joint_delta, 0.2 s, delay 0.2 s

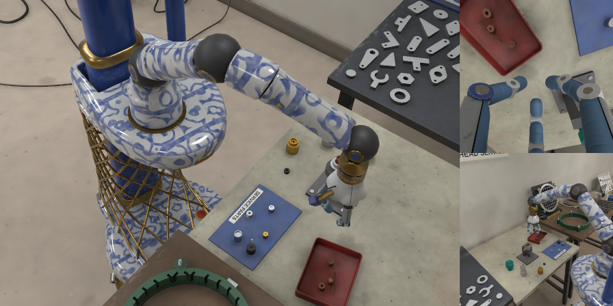R joints 2 47 31 74 -24 65 -112, 599 162 133, 1 1 -100, -80 59 0, 30, tips 0 -23 147, 20 11 147, -20 11 146. Torso joints 499. Base. Camera 983 -476 1213, -49 39 -78, 60 80 2

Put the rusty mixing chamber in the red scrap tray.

R439421521597522490602501t500500500i500500499m500500500 B500500500
